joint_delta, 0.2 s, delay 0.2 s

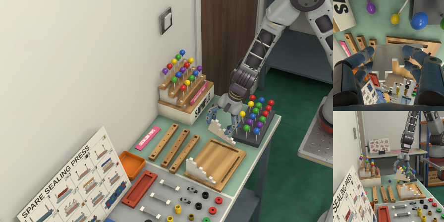R joints -26 25 135 -67 -3 -86, 673 213 115, 30 19 -93, -95 4 -30, 55, tips 19 -36 146, 18 35 147, -18 39 147, -18 -39 147. Torso joints 463. Base. Camera 158 1352 1350, 41 -61 -68, -86 -51 -7

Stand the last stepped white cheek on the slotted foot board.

R555525474120393859500t500500500i500500500m500461488r500540488 B500500500
